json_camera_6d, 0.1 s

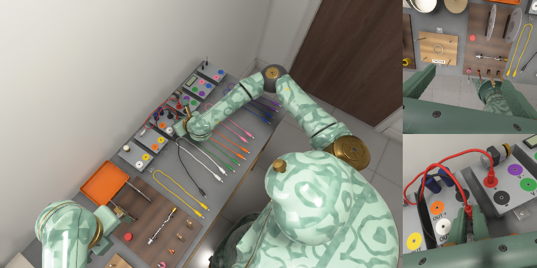R -95 -58 1062, -44 -18 88, 78 -56 28, 11. L -226 250 612, 0 45 89, 67 -66 34, 110. Base. Camera 974, 0 -45 -89
{"right": {"position": [-0.095, -0.058, 1.062], "rotation": [-0.444, -0.809, -0.385, 0.780, -0.560, 0.279], "gripper": 0.011}, "left": {"position": [-0.226, 0.250, 0.612], "rotation": [-0.744, -0.598, 0.299, 0.668, -0.662, 0.339], "gripper": 0.110}, "base": [0.000, 0.000, 0.000]}

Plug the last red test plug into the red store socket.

{"right": {"position": [-0.095, -0.058, 1.062], "rotation": [-0.444, -0.809, -0.385, 0.780, -0.560, 0.278], "gripper": 0.021}, "left": {"position": [-0.225, 0.250, 0.612], "rotation": [-0.744, -0.598, 0.298, 0.668, -0.662, 0.339], "gripper": 0.110}, "base": [0.000, 0.000, 0.000]}
